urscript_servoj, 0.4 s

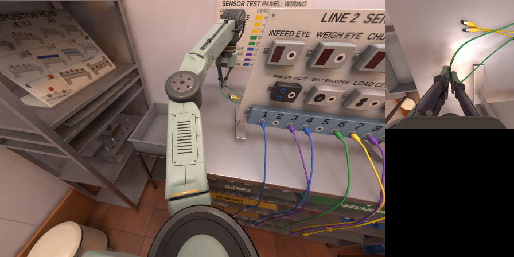R joints -22 110 80 45 -97 -111 -17, 867 -26 1014, 0 0 -100, -16 -99 0, 4. Torso joints 582. Base. Head 10 45. Camera 236 14 1314, 70 12 -71, 17 -99 0
servoj([-0.3753, 1.9123, 1.3898, 0.7790, -1.7001, -1.9384, -0.2984])
rq_move(247)
set_torso([0.582])
set_base([0.000, 0.000, 0.0000])
set_head([0.1732, 0.7848])

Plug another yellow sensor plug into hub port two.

servoj([-0.4625, 2.0478, 1.4332, 0.7433, -1.8210, -2.0119, -0.3966])
rq_move(255)
set_base([0.000, 0.000, -0.0001])
set_head([0.1719, 0.7838])
